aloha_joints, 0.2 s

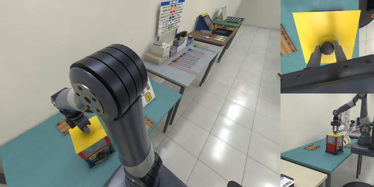R joints -10 15 105 0 60 97, 399 59 1026, 0 0 -100, -100 -5 0, 33. Torso joints 531. Base. Camera -5 92 1560, 47 -54 -70, -75 -66 0
[-0.173, 0.270, 1.831, -0.004, 1.038, 1.697, 0.30, 0.531, 0.000, 0.000, 0.000]

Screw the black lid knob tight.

[-0.174, 0.270, 1.831, -0.005, 1.038, 1.698, 0.37, 0.531, 0.000, 0.000, 0.000]
